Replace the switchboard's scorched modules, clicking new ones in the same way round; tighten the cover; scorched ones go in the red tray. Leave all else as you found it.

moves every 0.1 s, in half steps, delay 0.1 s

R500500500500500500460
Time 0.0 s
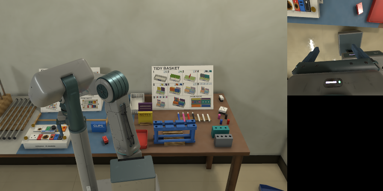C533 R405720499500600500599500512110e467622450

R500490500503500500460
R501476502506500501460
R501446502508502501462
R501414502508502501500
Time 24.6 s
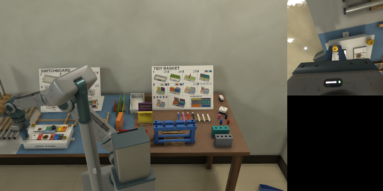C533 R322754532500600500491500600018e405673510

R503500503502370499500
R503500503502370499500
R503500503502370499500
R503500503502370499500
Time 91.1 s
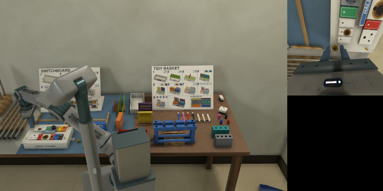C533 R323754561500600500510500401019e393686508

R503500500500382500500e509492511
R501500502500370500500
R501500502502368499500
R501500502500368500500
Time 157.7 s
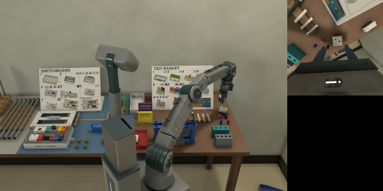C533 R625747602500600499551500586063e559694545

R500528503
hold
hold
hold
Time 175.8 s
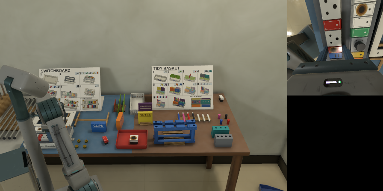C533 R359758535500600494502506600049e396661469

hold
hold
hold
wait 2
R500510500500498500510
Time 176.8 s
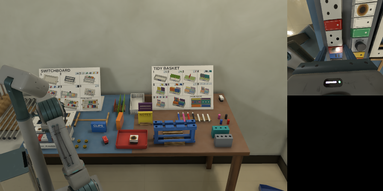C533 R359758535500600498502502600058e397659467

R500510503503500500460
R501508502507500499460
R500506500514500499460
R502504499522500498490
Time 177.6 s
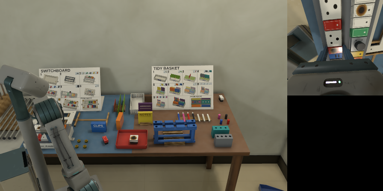C533 R359757535500599516502484599048e398656459

R500508500
hold
hold
R501512502490500500510
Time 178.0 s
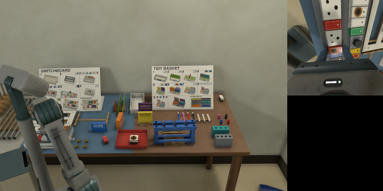C533 R359756535500598520502480598048e398655458

R501516502479500499500
R503520500472500500500
R500520497473500499500
R500516497482500499500
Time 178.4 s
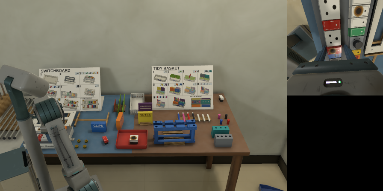C533 R359758535500600505502495600058e397659465

R500512497492500499460
R500508497494500499460
R502506499489500499460
R501504502483500501490
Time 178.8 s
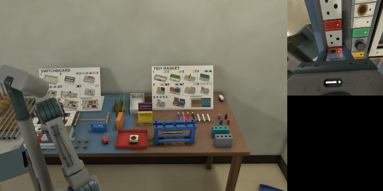C533 R359758535500600498502502600048e396660468

R501504502479500499490
R501504502479500499490
R501504502482500499500
R501500502494500499500
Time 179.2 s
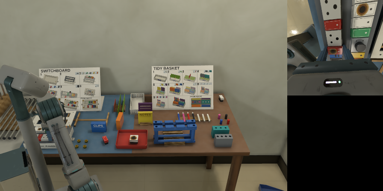C533 R359757535500599485502515599048e396663473

R501496502507500499500
R501492502516500500500
R501486502516500500500
R501488502510500500500
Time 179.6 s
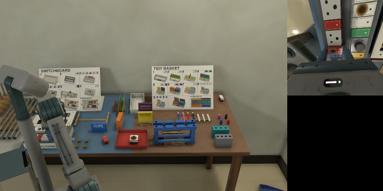C533 R359756535500599490502510599048e397661469

hold
hold
hold
hold
R500488500
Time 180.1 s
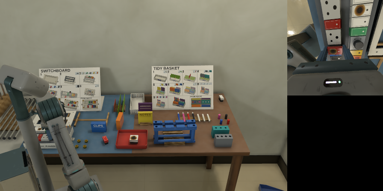C533 R359755535500600493502507600048e397660468

R502472499
R514452499
R533444499502500499500e520482474
R572454501504500499500e535476467
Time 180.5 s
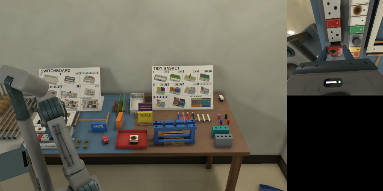C533 R362747535500600493502507600048e400658466

R605474500504500499500e548472467
R632490501506502501500e556472468
R635498502506502501500
R635500499506500501500
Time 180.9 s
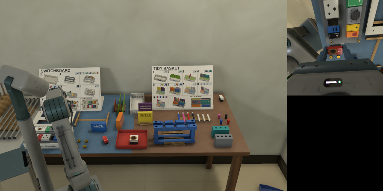C533 R385744535500600497503503600048e410652459

R636500500506500498500
R636500500
R634500500
R634500500
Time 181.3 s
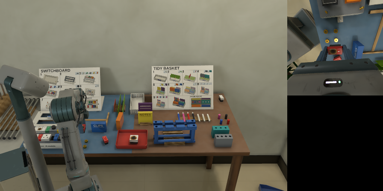C533 R412744535500600500503500600048e419650455

R635500499500502500500
R635500499
R634498497e520502512
R635500499
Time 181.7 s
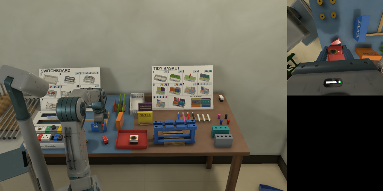C533 R439744535500600500504500600048e424650455

R630506498
R612524499
R587538499
R550542501
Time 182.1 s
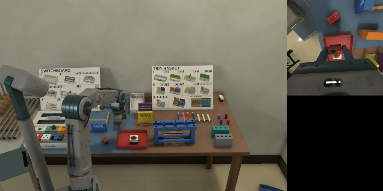C533 R462748535500600500504500600048e429652462

R524534501
R506520501
R500508500
hold
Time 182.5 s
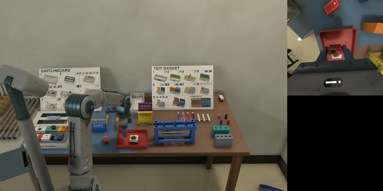C533 R465752535500600500504500600048e430653465

hold
hold
R504514499
R506530498
R506546498
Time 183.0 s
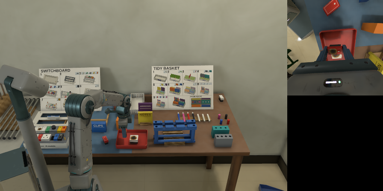C533 R465754535500600500504500600048e430654466

R503550497
R502548499e496514527
R501538502
R500522500
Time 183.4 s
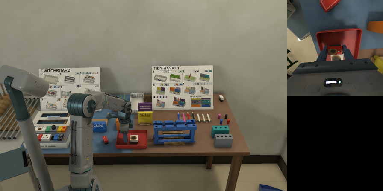C533 R466763534500600500504500600048e430656471

R502508499500502500511
hold
R500500500
hold
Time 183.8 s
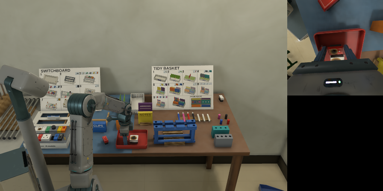C533 R466765534500600500505500600059e430656471

hold
hold
R500486500
R499468498500498500500
R490448500
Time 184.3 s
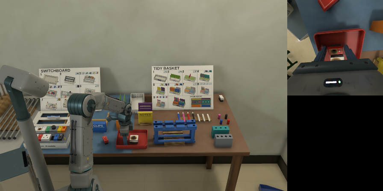C533 R466764534500600500505500600059e430656470

R474440500500494500503
R432454501500480500500
R392478503500462500500
R376500505500446500500
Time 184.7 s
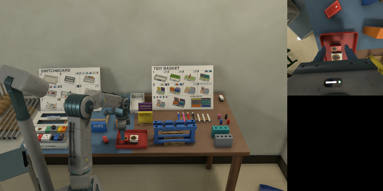C533 R457754535500600500495500600062e427652462

R389508505500440500500
R420508503500450500500
R446504500498466501500
R476502499
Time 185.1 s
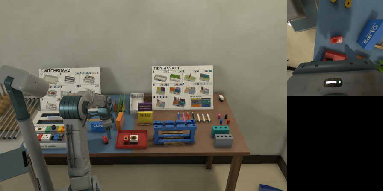C533 R437755535501600500460500592062e424652460

hold
R500500500500500500500
hold
hold
R500516500
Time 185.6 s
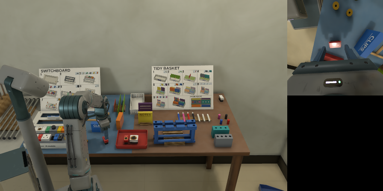C533 R435755535500600500456500590062e424652460

R502532499e491506518
R502542499
R500536500
R501522502
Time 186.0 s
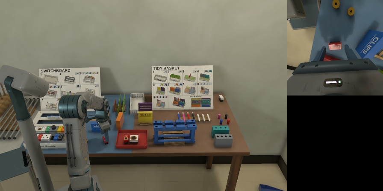C533 R435761535500600500456500590062e423653464

R500510500
hold
hold
hold
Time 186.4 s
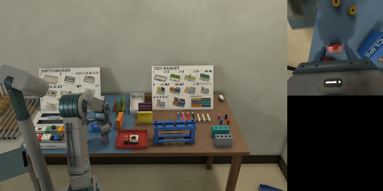C533 R435763535500600500456500590062e423653465

R500498500500500500460
R500498500500500500460
R500500500500500500460
R500500500500500500490
R502500499500500500490
R502500499500500500490
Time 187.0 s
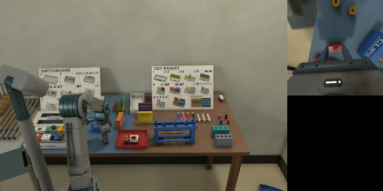C533 R435763535500600500456500590043e423653465

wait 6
R500486500
R498468501
R494438499500502500500
R483418498500506500500
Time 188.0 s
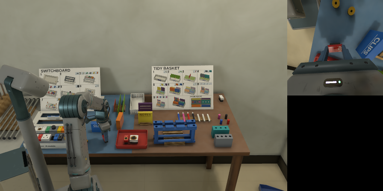C533 R435757535500600500457500590043e423652461

R448414499500512500500
R409428499500516500500
R378456498500520500500
R367482497500526500500
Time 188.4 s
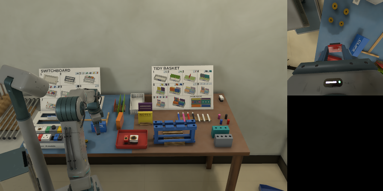C533 R419743535500600500466500594043e421650454

R362498498500530500500
R361502499501534502500e456510512
R362500498501532502500e450512515
R361500497501528502500
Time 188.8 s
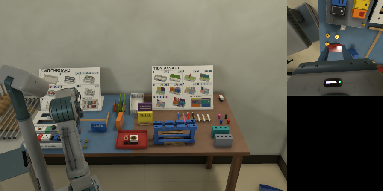C533 R392743535500600500487500599043e413651456

R362502498498522501500
R365506498498518501500
R383520499500514500500
R411532498501508502500
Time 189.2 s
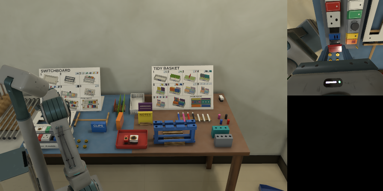C533 R365744535501600500501500600043e403655461

R450538499501504502500
R482534499
R500520500
hold
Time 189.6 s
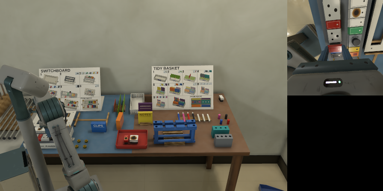C533 R359751535500600500502500600043e399657464

hold
hold
R500502500
R500504500
R500506500
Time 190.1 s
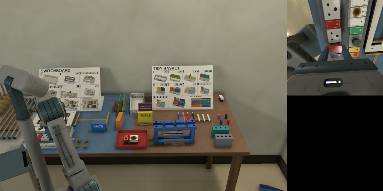C533 R359751535500600500502500600043e399658464

R500506500
R500508500
R500510500
R500510500
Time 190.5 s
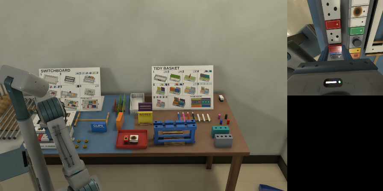C533 R359753535500600500502500600043e399658465

R500510500
R500510500
R500512500e492504499
hold
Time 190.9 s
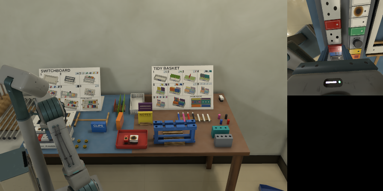C533 R359754535500600500502500600043e398658465

hold
hold
R500512500
R502514499
R500516500
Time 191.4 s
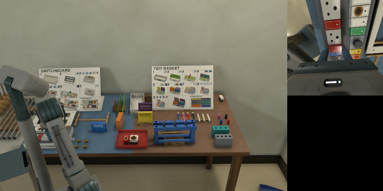C533 R359755535500600500502500600043e397659465

R500512500
R500510500
R500510500
R500510500
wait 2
R500518500
R500526500
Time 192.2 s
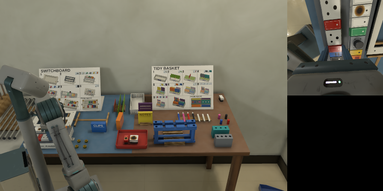C533 R359756535500600500503500600043e397659465

R500532500
R500536500
R500540500
R500536500
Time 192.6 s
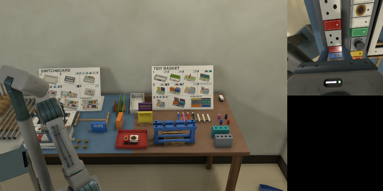C533 R359757535500600501502499600043e397659466

hold
hold
R500524500
R500512500
R500500500
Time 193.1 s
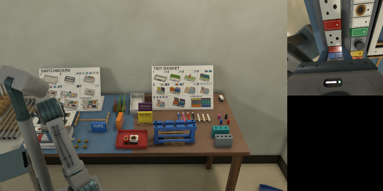C533 R359757535500600501503499600043e397659466

R502492499
R502490499
hold
hold
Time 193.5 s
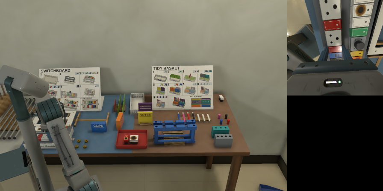C533 R359756535501600500502500600043e397659466

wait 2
R500502500
R500508500
R500512500
R500510500
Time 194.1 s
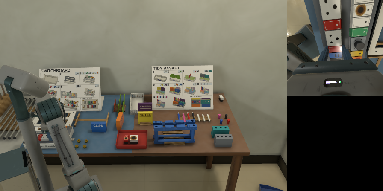C533 R359757535500600500502500600043e397659466

R499506498
R499500498500500500515
hold
hold
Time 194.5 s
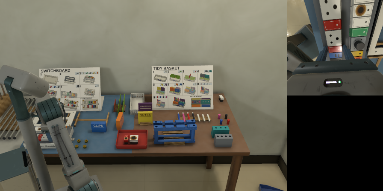C533 R359757535500600501502499600058e397659466

hold
R503498500
R502486499
R498470501
R489452509
